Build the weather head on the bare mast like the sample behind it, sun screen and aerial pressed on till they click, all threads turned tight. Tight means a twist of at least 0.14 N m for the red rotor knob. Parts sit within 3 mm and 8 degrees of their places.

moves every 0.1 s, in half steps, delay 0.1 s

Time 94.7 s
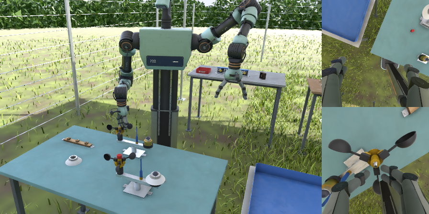C521 R444678627503600505444497583024t500479646i512520647m488520647e440623703 L594608574500600500400500506126t500575645i512426647m488426647e622500630

R476444488496496504500t500483500i500517500m500517500
R450458472495482507500
R424478456493466508500
R403508441496448506500
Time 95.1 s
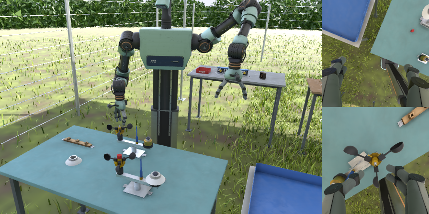C521 R437669622499600502438498578055t500463646i512535647m488536647e422621698 L595608574500600500400500506126t500575645i512426647m488426647e622500630

R395532434502436504500
R393548435504436500500
R392554438504440498500
R392556442503444496500
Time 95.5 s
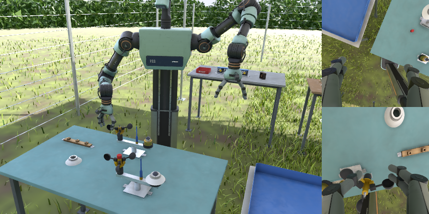C521 R415676609497600503411496544058t500462646i512537647m488537647e403615684 L594608574500600500400500506126t500575645i512426647m488426647e622500630

R395556448500450496500
R392560449498458496500
R391560452496464497500
R397560456495470498500
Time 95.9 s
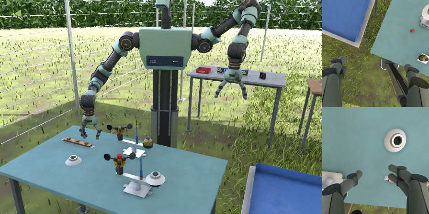C521 R390690596499600502400499510058t500462646i512537647m488537647e400614672 L594608574500600500400500506126t500575645i512426647m488426647e622500631

R409558461495476498500
R431548470496484500500
R453538477498490501500
R474526484
